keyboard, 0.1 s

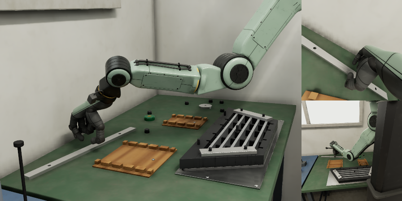R -208 391 1018, 0 100 0, -81 0 58, 19, tips 22 30 129, 23 83 131, 8 52 89, -13 48 80. Base. Camera 417, -1 25 97, 100 4 0

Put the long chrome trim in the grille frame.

> d1 f4
